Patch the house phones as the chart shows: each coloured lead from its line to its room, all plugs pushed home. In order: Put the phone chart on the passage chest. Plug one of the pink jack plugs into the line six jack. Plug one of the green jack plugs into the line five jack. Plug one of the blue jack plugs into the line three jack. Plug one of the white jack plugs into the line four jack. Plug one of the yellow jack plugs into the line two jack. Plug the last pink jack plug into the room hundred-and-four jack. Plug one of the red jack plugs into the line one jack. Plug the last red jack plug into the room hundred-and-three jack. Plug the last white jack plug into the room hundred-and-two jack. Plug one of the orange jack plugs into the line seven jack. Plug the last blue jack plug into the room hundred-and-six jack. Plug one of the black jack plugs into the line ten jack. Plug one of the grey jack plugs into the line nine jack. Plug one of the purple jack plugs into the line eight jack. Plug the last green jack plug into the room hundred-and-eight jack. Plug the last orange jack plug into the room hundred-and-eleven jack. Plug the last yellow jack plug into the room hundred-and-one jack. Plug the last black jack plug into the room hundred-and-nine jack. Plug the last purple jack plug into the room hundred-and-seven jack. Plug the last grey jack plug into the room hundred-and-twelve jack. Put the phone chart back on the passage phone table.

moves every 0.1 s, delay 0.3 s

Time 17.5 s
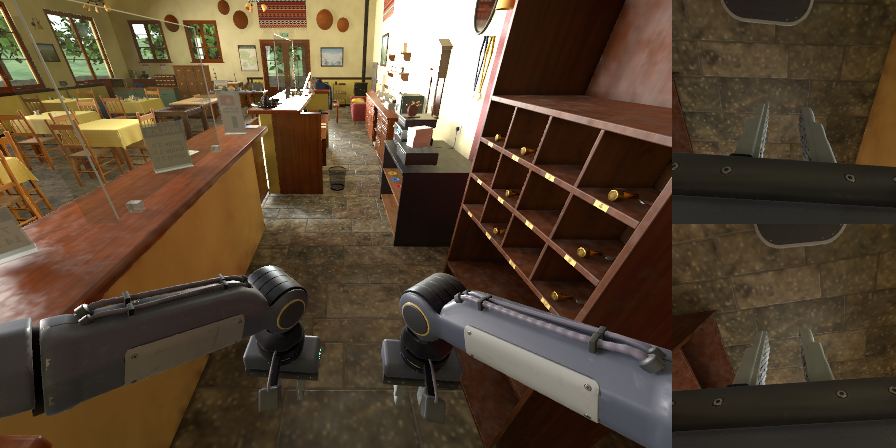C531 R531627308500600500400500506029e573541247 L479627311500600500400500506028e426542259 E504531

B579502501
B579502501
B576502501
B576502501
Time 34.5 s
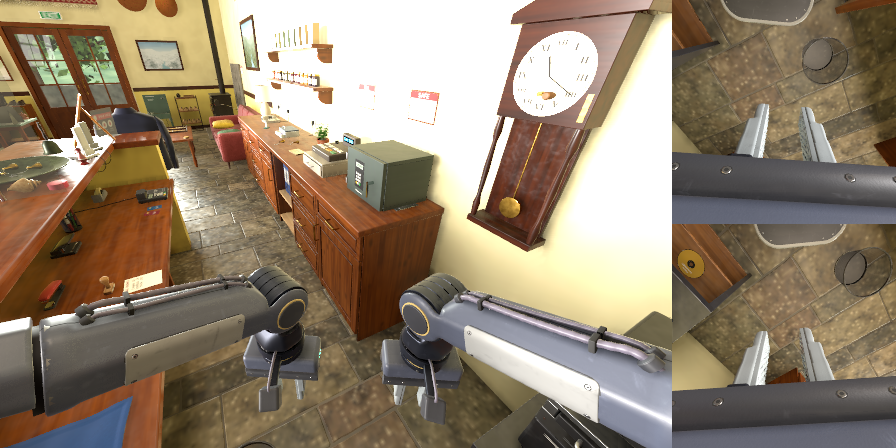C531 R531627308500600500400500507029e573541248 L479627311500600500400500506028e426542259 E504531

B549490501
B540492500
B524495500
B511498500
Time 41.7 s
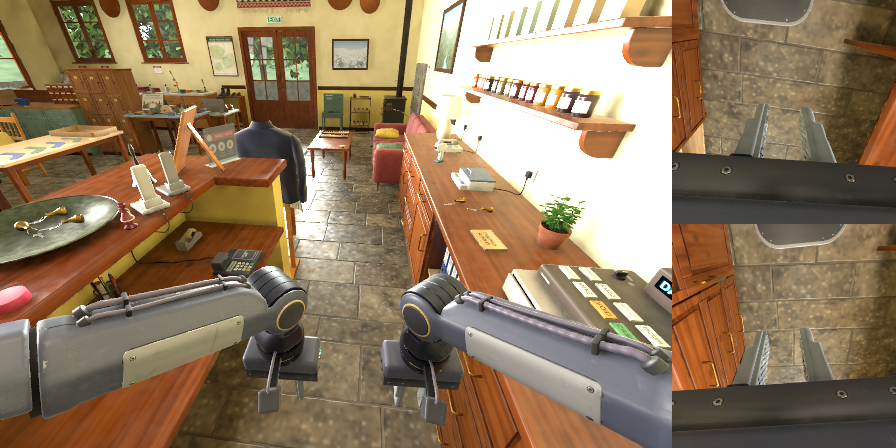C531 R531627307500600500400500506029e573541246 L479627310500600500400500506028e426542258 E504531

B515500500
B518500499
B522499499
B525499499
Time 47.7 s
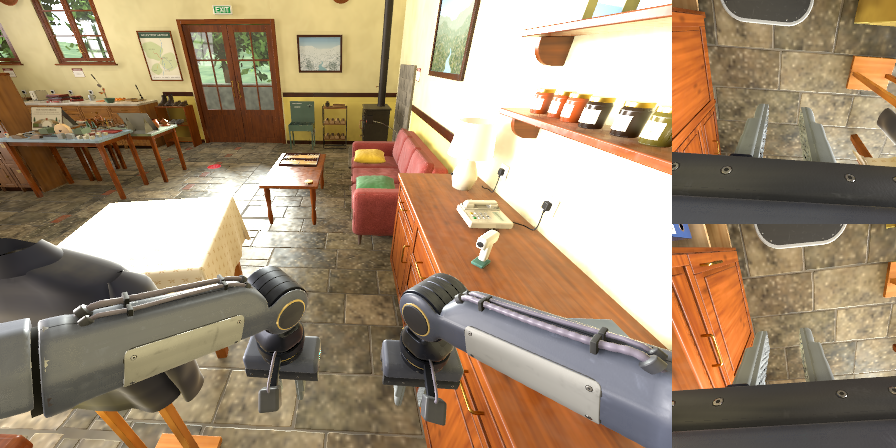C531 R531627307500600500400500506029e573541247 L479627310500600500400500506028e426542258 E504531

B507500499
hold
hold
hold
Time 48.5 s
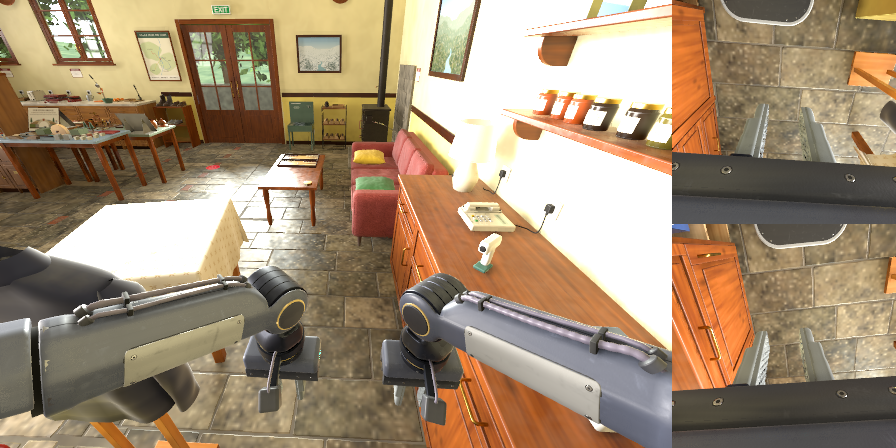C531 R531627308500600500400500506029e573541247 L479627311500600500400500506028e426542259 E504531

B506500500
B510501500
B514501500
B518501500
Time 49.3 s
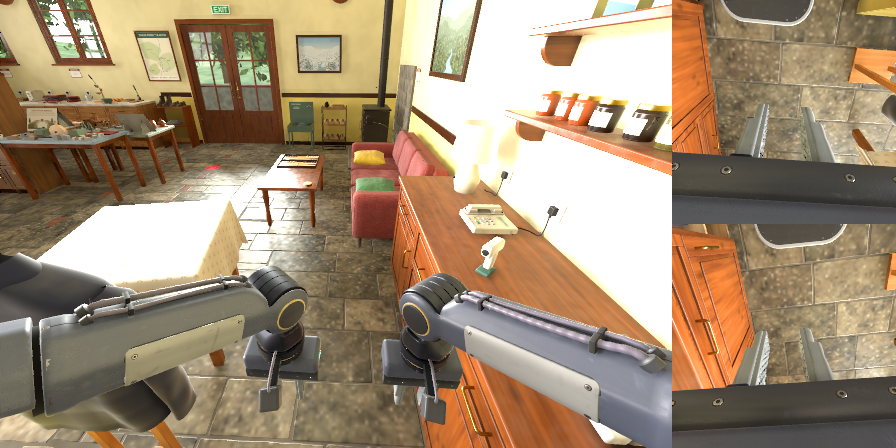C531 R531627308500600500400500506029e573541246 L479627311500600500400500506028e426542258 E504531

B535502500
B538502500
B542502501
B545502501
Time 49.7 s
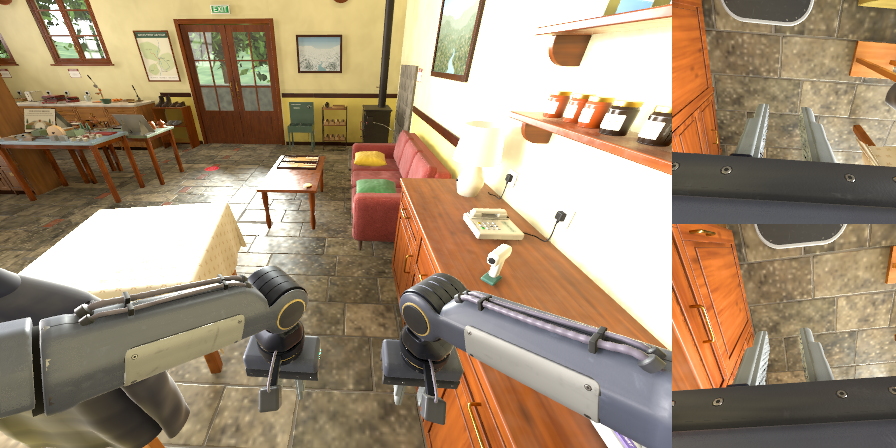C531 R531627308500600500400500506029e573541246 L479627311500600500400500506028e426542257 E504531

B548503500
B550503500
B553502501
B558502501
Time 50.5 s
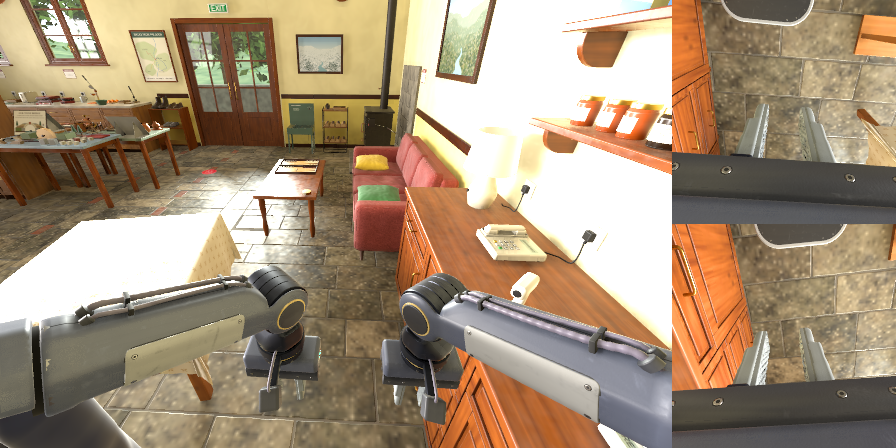C531 R531627308500600500400500506029e573541245 L479627311500600500400500506028e426542256 E504531

B568504501
B570504501
B573504501
B574503500
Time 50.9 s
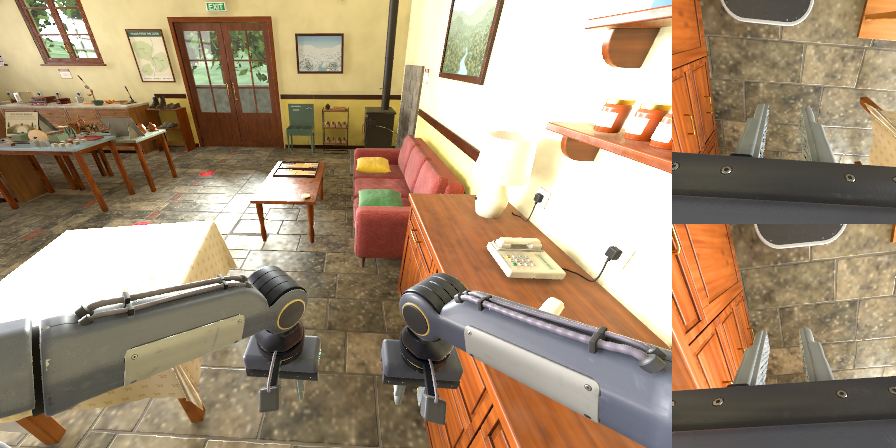C531 R531627307500600500400500506029e573541247 L479627310500600500400500506028e426542259 E504531

B576503501
B577504501
B579504501
B577504500
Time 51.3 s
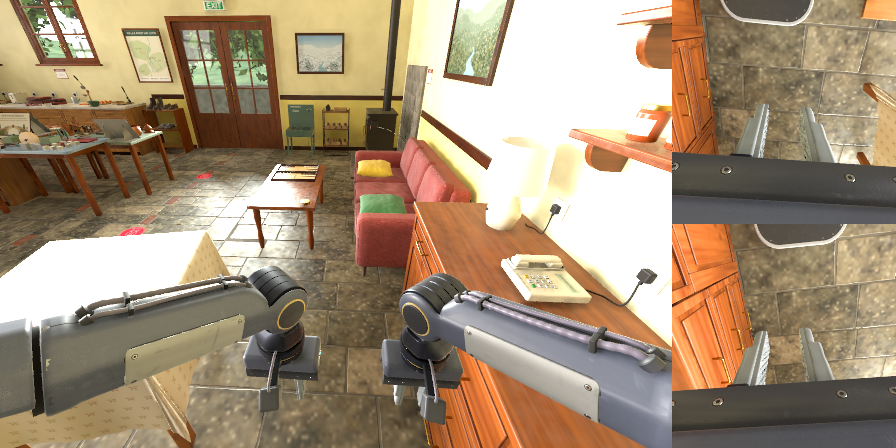C531 R531627308500600500400500506029e573541247 L479627311500600500400500506028e426542259 E504531

B580504501
B579504501
B582504501
B581504501
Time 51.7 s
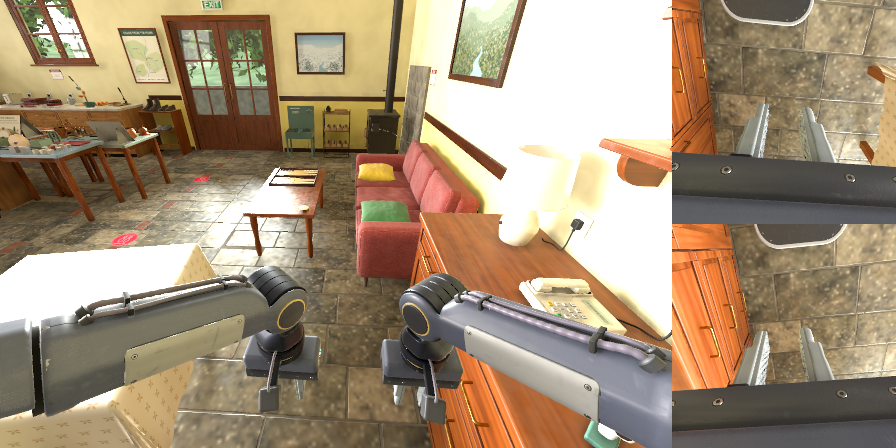C531 R531627307500600500400500506029e573541243 L479627310500600500400500506028e426542255 E504531

B580504501
B581504501
B582504501
B579503501
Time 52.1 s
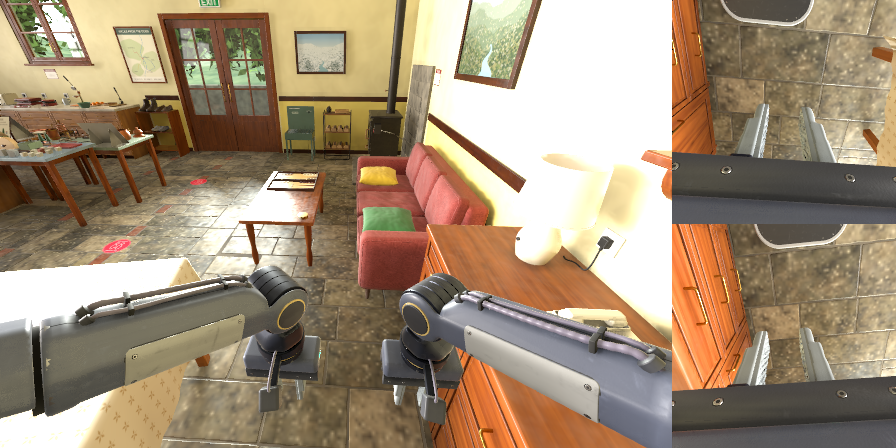C531 R531627307500600500400500506029e573541243 L479627310500600500400500506028e426542255 E504531

B579503500
B578504500
B579504501
B576504501
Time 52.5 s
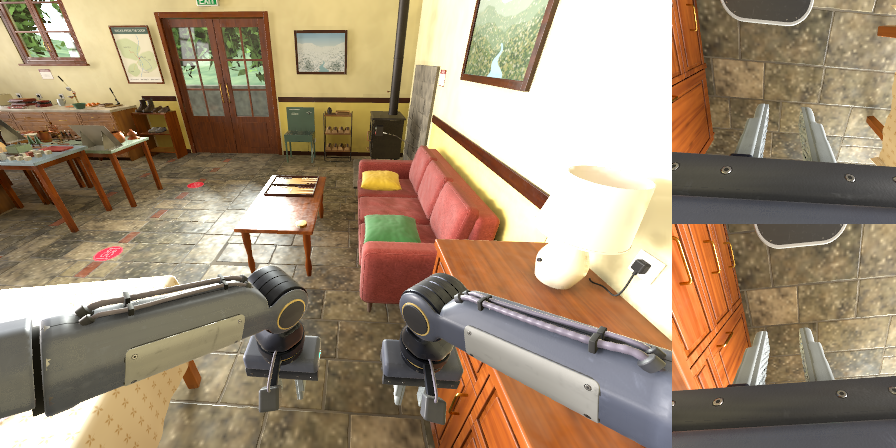C531 R531627307500600500400500507029e573541243 L479627310500600500400500506028e426542255 E504531

B577504501
B573504501
B572503501
B571503501
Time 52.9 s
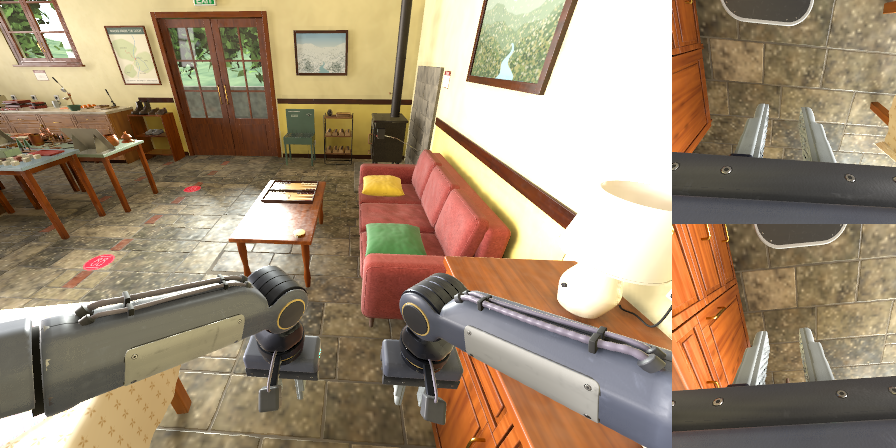C531 R531627307500600500400500506029e573541247 L479627310500600500400500506028e426542258 E504531

B569503500
B568503500
B563503501
B563503501
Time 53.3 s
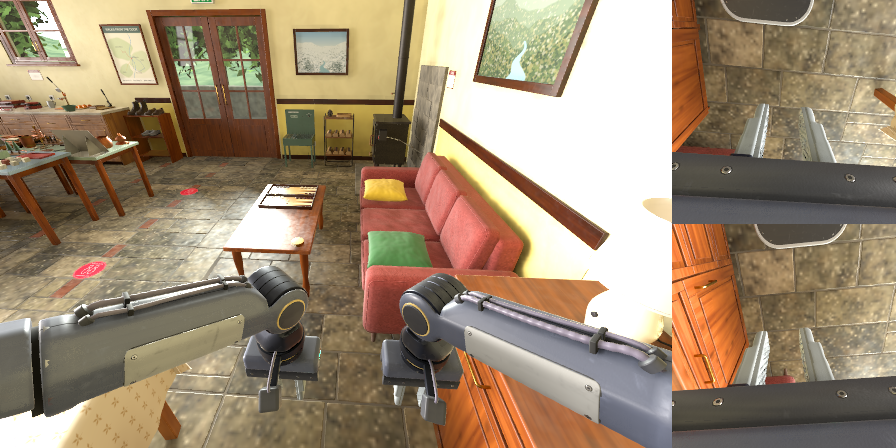C531 R531627308500600500400500506029e573541244 L479627311500600500400500506028e426542255 E504531

B560503501
B557503500
B555503501
B553503501
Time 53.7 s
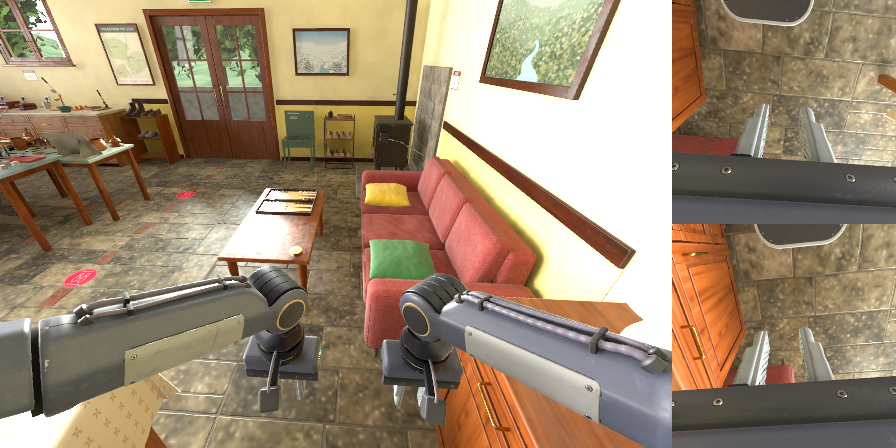C531 R531627307500600500400500506029e573541247 L479627310500600500400500506028e426542259 E504531

B548502501
B546502500
B543502500
B540502500
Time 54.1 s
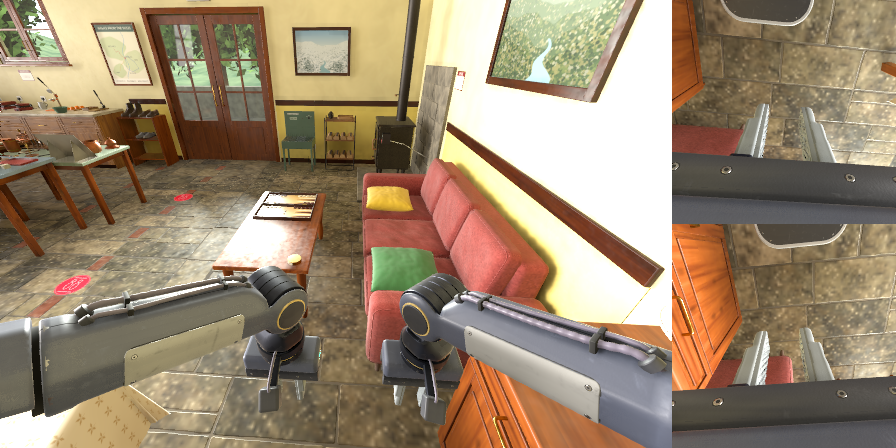C531 R531627307500600500400500506029e573541244 L479627310500600500400500506028e426542256 E504531

B536502500
B533502500
B530501501
B526501501
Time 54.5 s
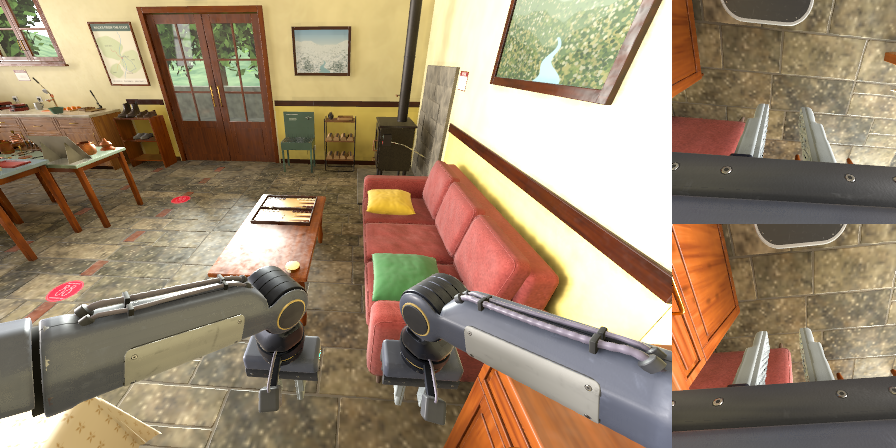C531 R531627307500600500400500507029e573541245 L479627310500600500400500506028e426542257 E504531

B522501500
B518501500
B515501500
B511501500
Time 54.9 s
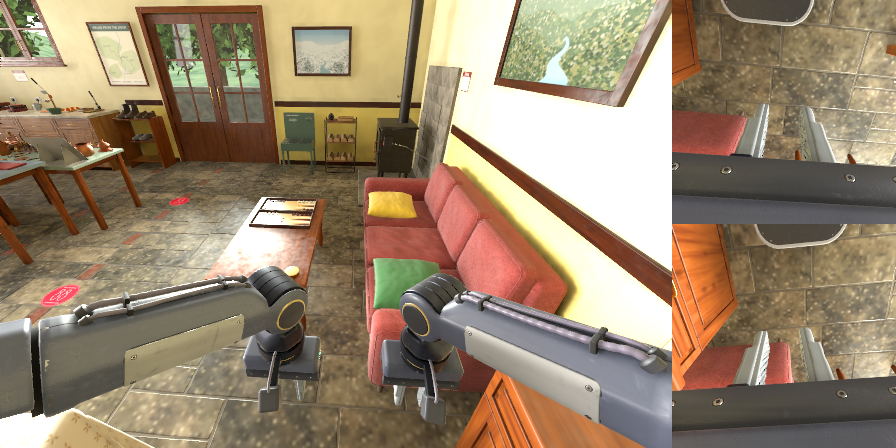C531 R531627307500600500400500506029e573541246 L479627310500600500400500506028e426542257 E504531

B507500500
hold
B502500501
B504500503
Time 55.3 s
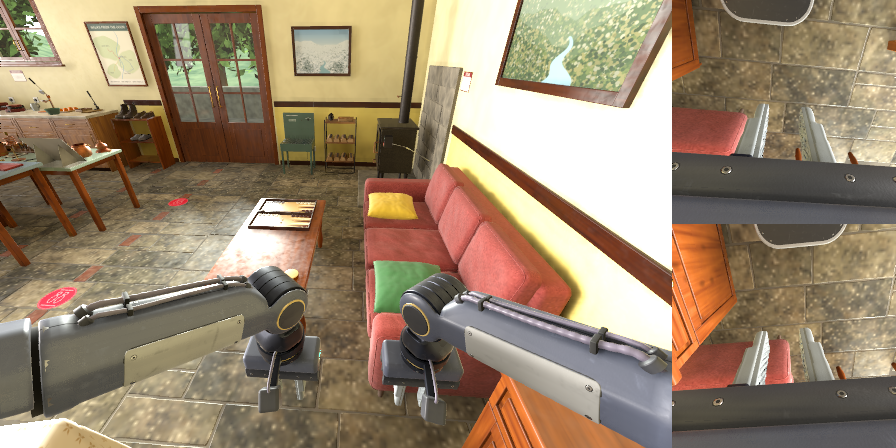C531 R531627307500600500400500506029e573541246 L479627310500600500400500506028e426542258 E504531

B509500506
B513500509
B517500512
B520500515
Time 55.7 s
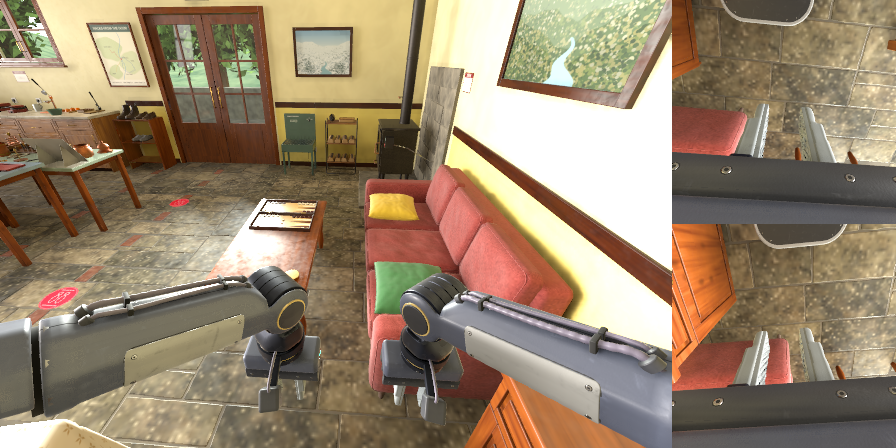C531 R531627308500600500400500506029e573541247 L479627311500600500400500506028e426542259 E504531

B525501518
B529501521
B533501523
B537501526
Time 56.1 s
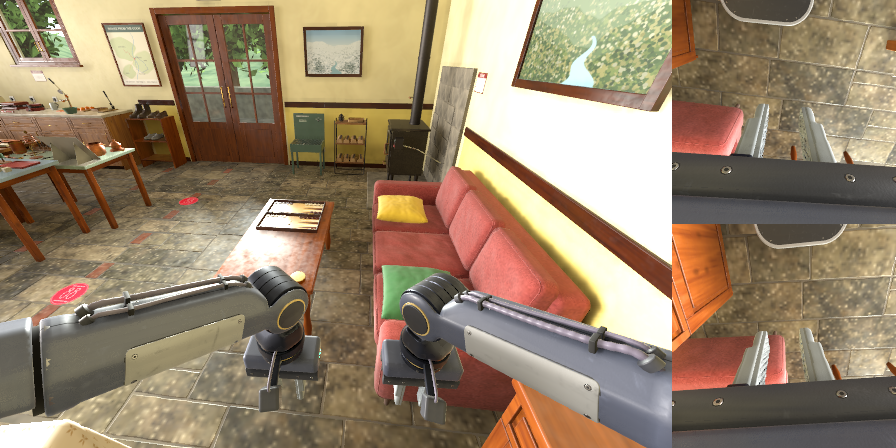C531 R531627308500600500400500507029e573541246 L479627311500600500400500506028e426542259 E504531

B540501528
B543501531
B548501534
B551502536
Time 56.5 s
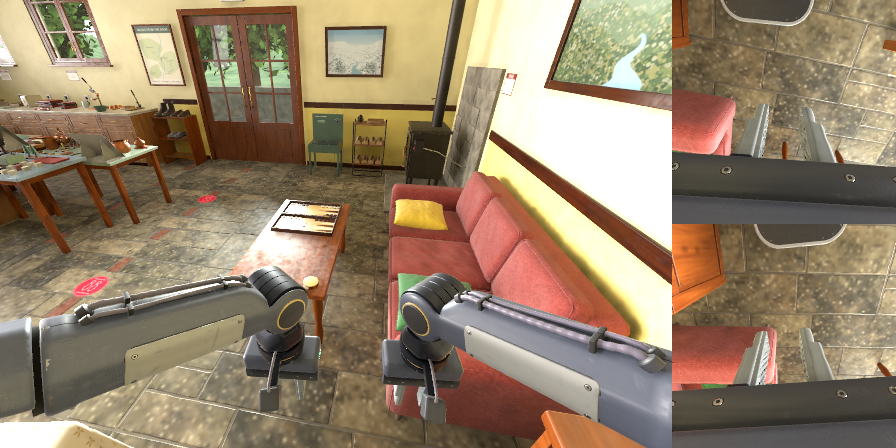C531 R531627308500600500400500506029e573541245 L479627311500600500400500506028e426542258 E504531

B555502539
B557502541
B560502543
B562502544
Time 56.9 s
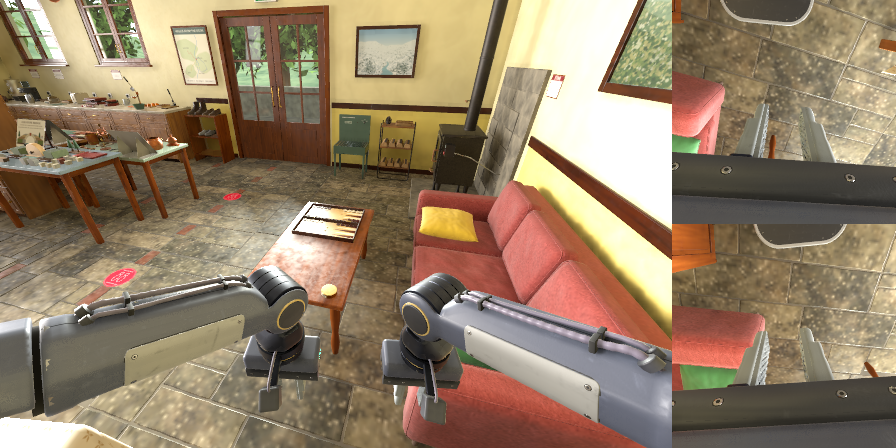C531 R531627308500600500400500506029e573541247 L479627311500600500400500506028e426542259 E504531

B565503546
B568503548
B571503550
B571503551
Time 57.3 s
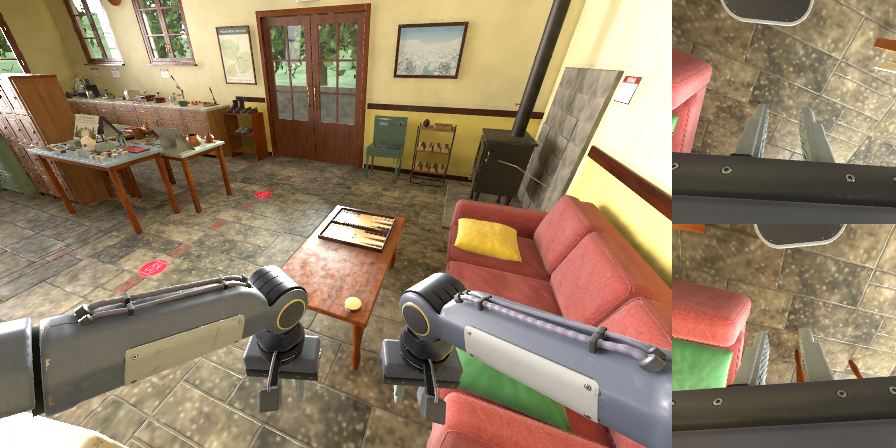C531 R531627308500600500400500506029e572541248 L479627311500600500400500506028e426542259 E504531

B574504553
B574504553
B576504554
B578504556
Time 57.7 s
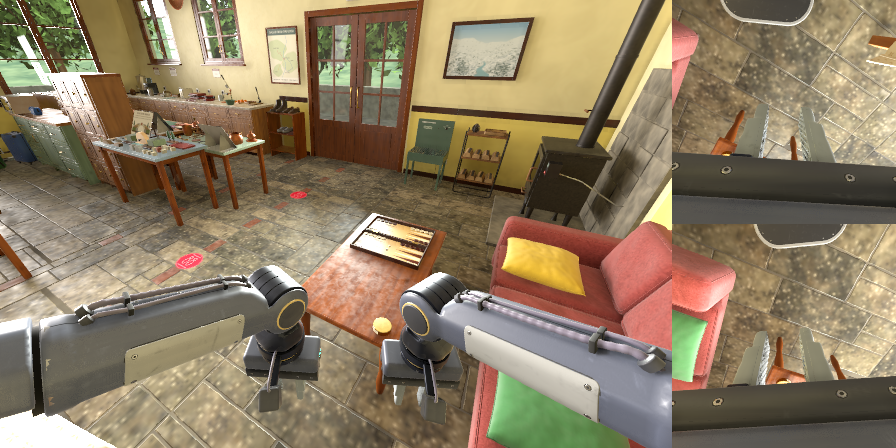C531 R531627308500600500400500506029e572541242 L479627311500600500400500506028e426542257 E504531

B580504557
B579504556
B580504557
B580504558
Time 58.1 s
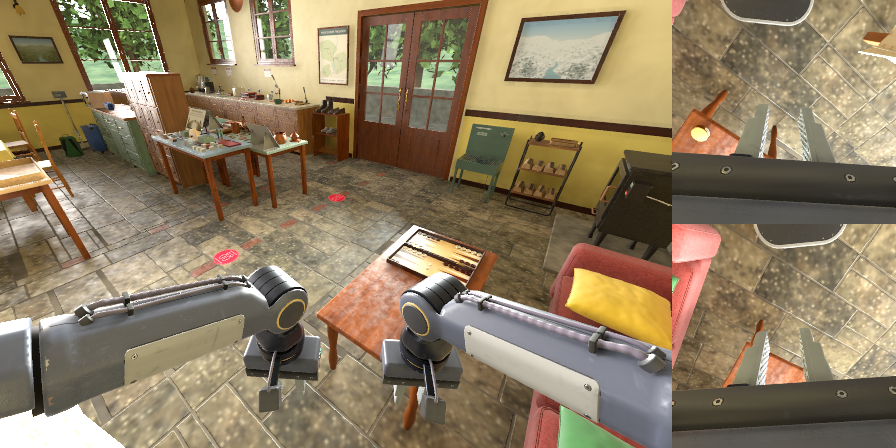C531 R531627307500600500400500506029e572541247 L479627310500600500400500506028e426542259 E504531

B582504559
B582504558
B580504557
B580505557
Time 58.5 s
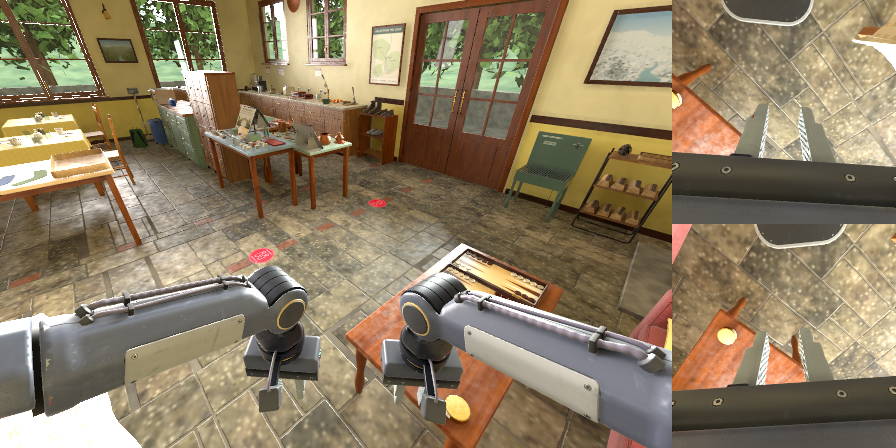C531 R531627308500600500400500506029e572541242 L479627311500600500400500506028e426542257 E504531

B578504555
B578504555
B575504554
B576504554
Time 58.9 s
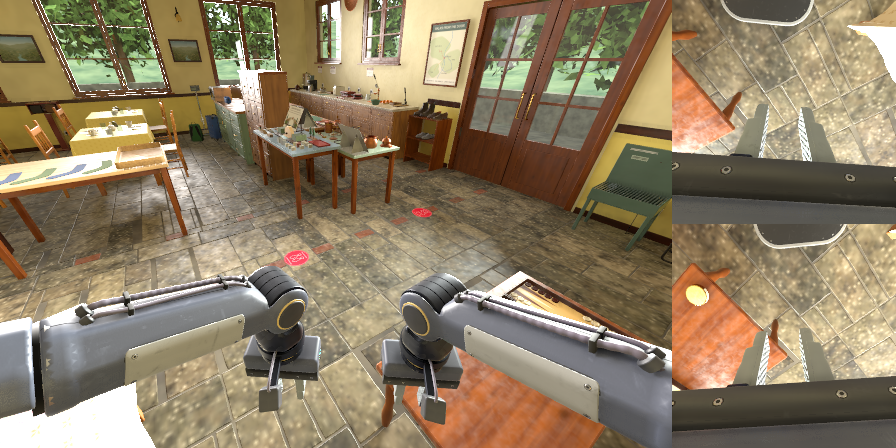C531 R531627308500600500400500506029e573541248 L479627311500600500400500506028e426542259 E504531

B572503552
B571503551
B569503549
B568503548
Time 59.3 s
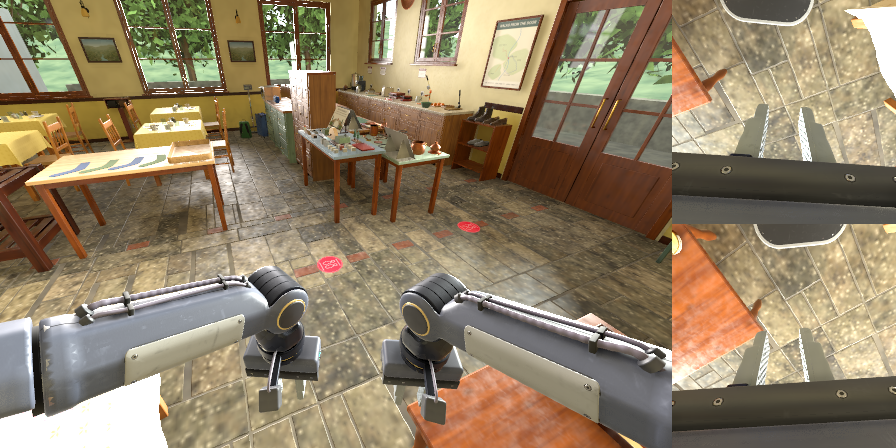C531 R531627307500600500400500506029e573541242 L479627310500600500400500506028e426542256 E504531

B565503546
B564503546
B560502543
B556502540
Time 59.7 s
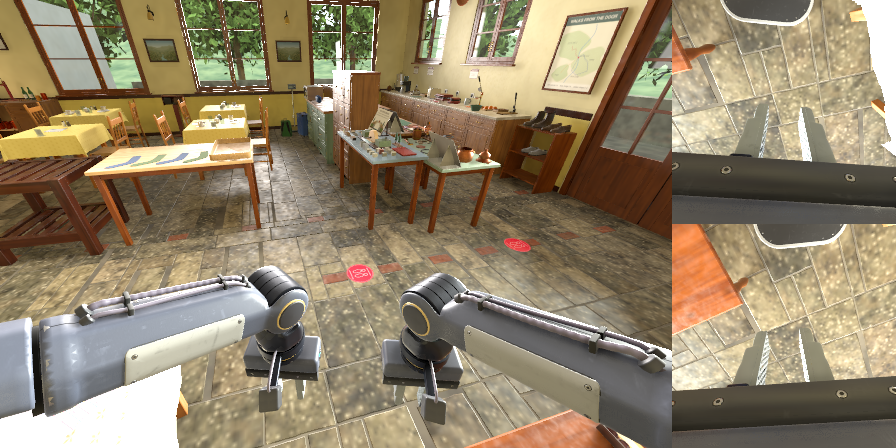C531 R531627307500600500400500507029e573541247 L479627310500600500400500506028e426542259 E504531

B554502539
B551502536
B548502534
B544501531
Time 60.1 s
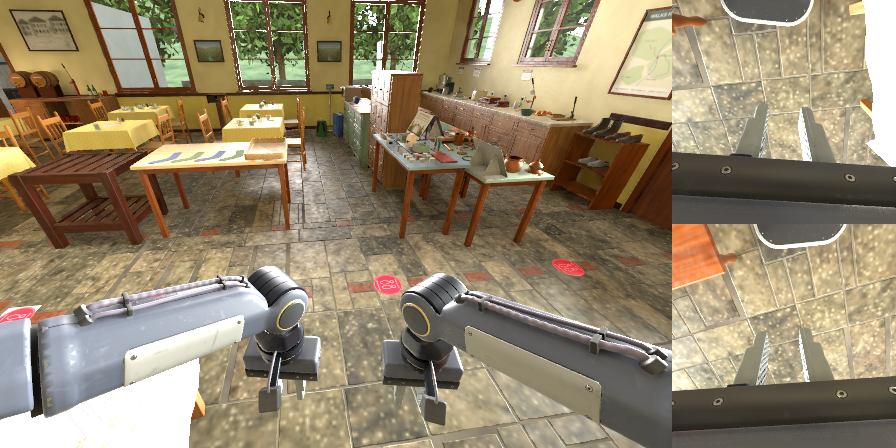C531 R531627307500600500400500506029e573541243 L479627310500600500400500506028e426542257 E504531

B541501529
B536501526
B534501524
B529500521
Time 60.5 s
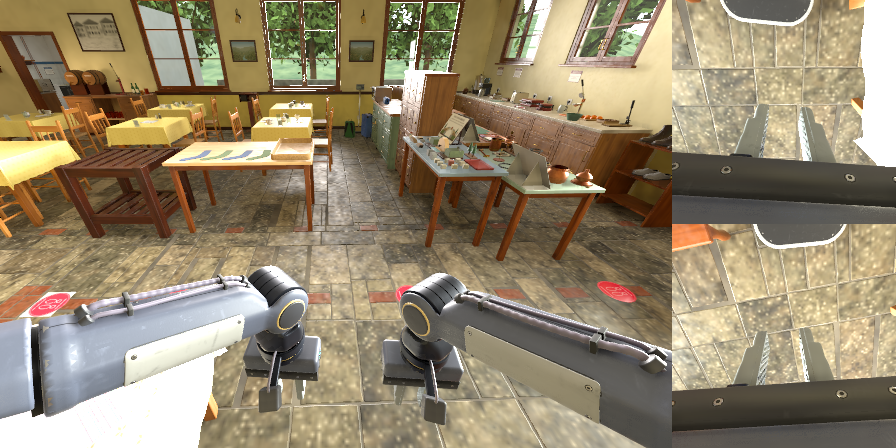C531 R531627307500600500400500507029e573541247 L479627310500600500400500506028e426542258 E504531

B525500518
B521501515
B517501512
B513500509
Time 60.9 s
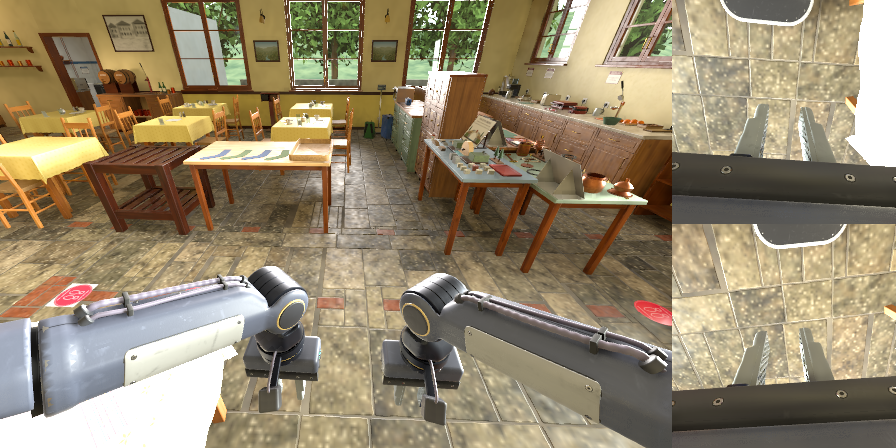C531 R531627307500600500400500506029e573541247 L479627310500600500400500506028e426542258 E504531

B508500506
B504500503
hold
hold
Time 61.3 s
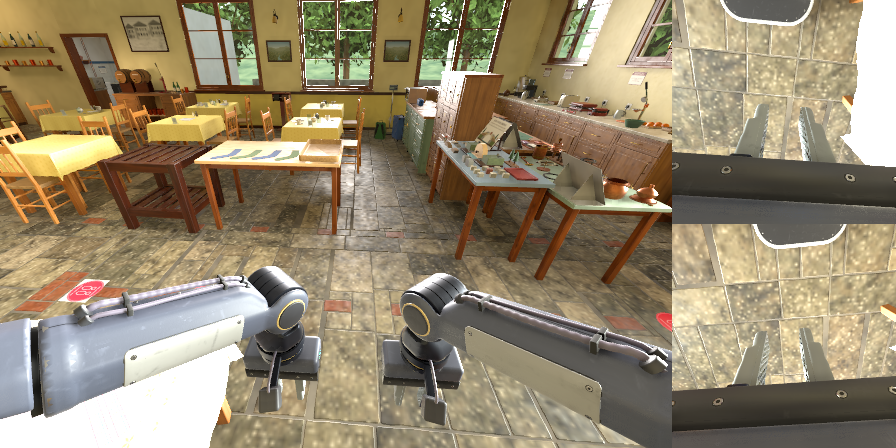C531 R531627307500600500400500506029e573541247 L479627310500600500400500506028e426542258 E504531

hold
hold
hold
B504500500
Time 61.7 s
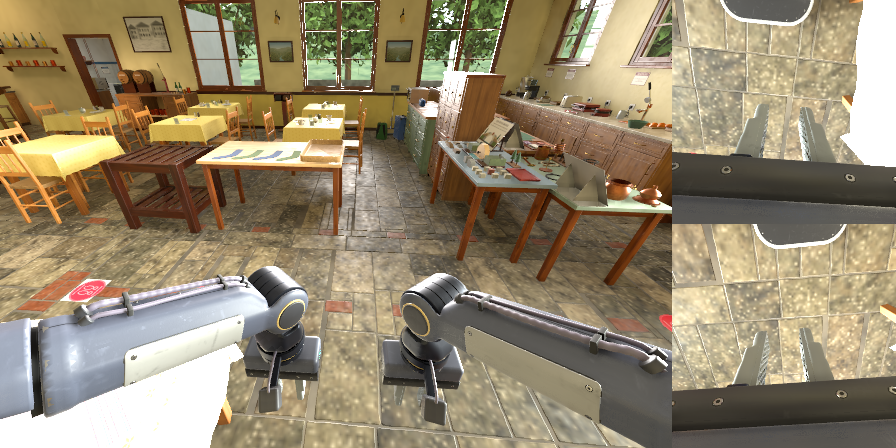C531 R531627308500600500400500506029e573541247 L479627310500600500400500506028e426542259 E504531

B509499500
B516499500
B523499500
B530499499
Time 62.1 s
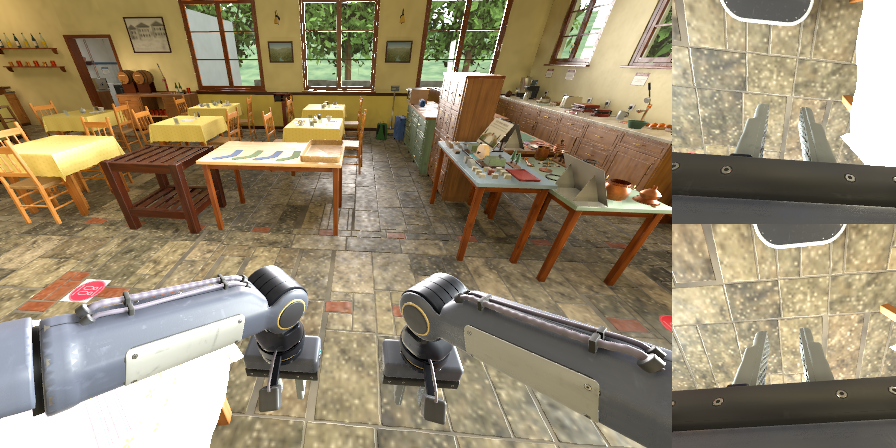C531 R531627308500600500400500507029e573541248 L479627311500600500400500506028e427542260 E504531

B535498499
B541497500
B547497500
B552497499
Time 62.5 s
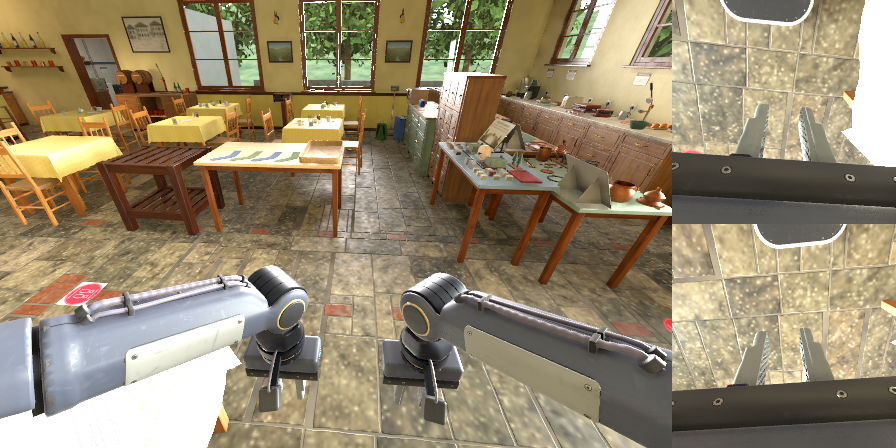C531 R531627308500600500400500506029e573541248 L479627311500600500400500506028e427542259 E504531

B558496499
B561496499
B566496499
B568496499
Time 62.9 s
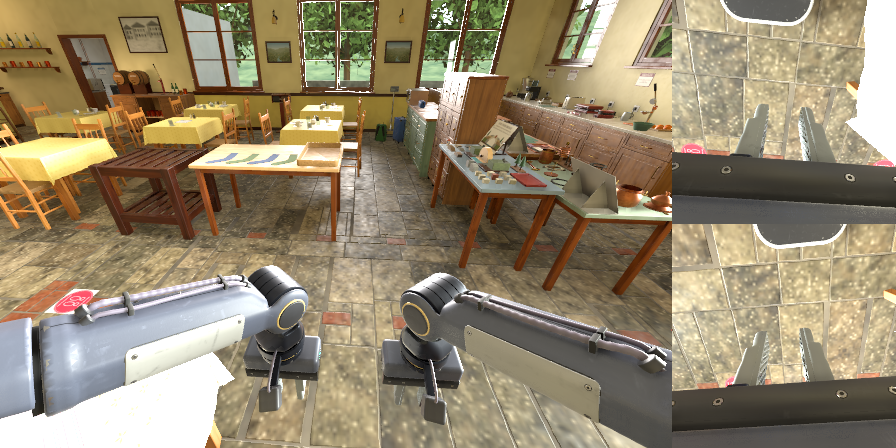C531 R531627308500600500400500506029e573541247 L479627311500600500400500506028e426542259 E504531

B571496499
B574495499
B576495499
B576495499
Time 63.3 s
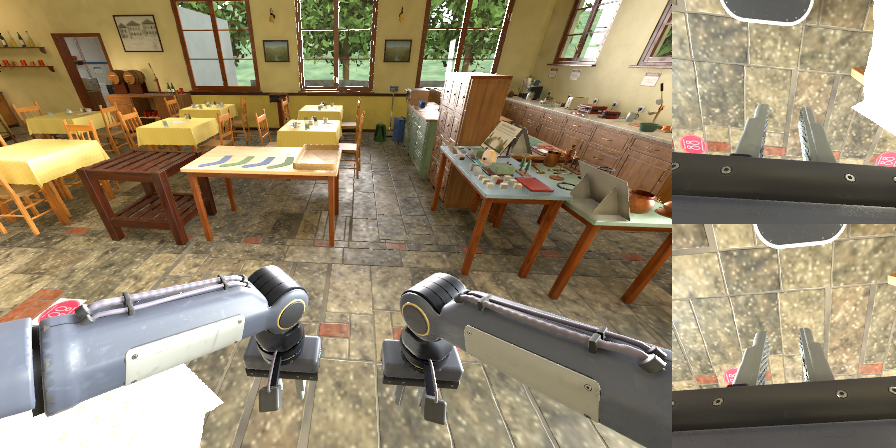C531 R531627308500600500400500506029e572541244 L479627311500600500400500506028e426542256 E504531

B579496499
B576496499
B577495499
B575495499
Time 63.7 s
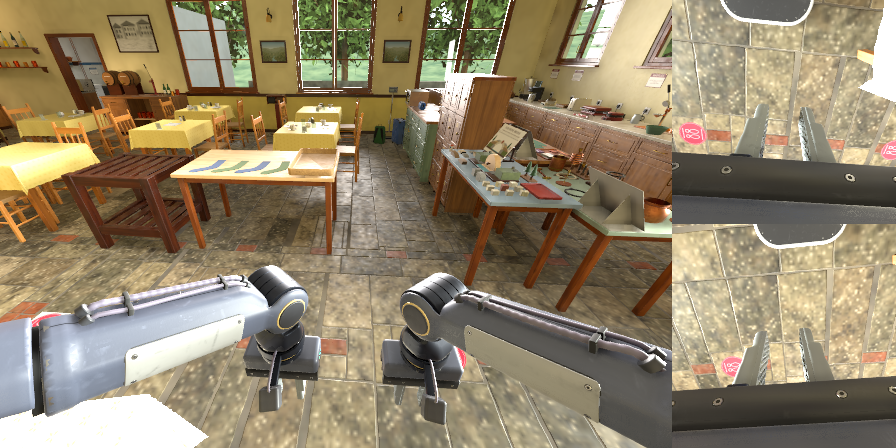C531 R531627307500600500400500506029e572541243 L479627310500600500400500506028e426542255 E504531

B573496499
B572496499
B570496499
B567496500
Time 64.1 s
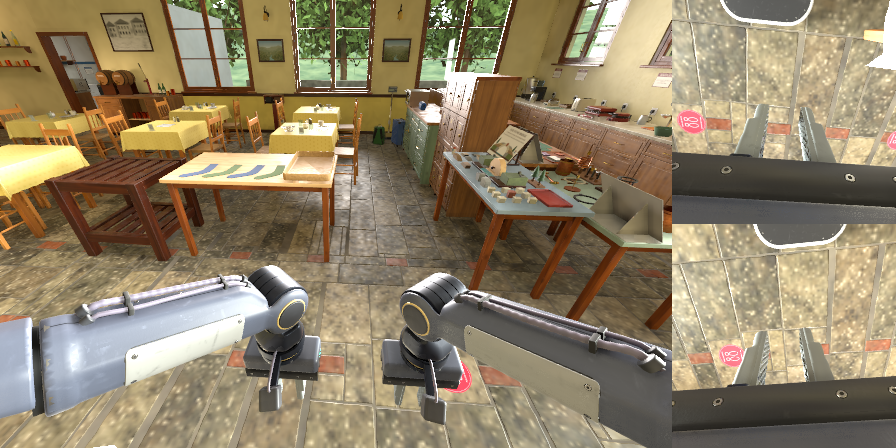C531 R531627307500600500400500507029e572541243 L479627310500600500400500506028e426542255 E504531

B562496500
B559496499
B553497499
B548497499
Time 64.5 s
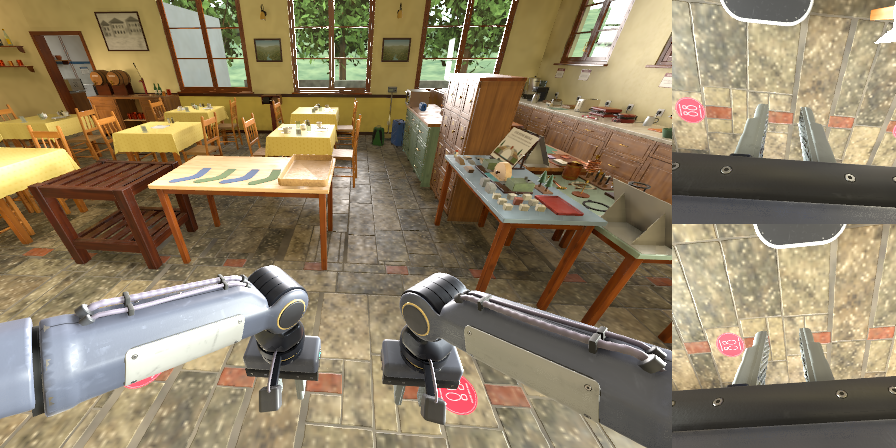C531 R531627307500600500400500507029e572541244 L479627310500600500400500506028e426542255 E504531

B542497500
B536498500
B530498500
B524499499
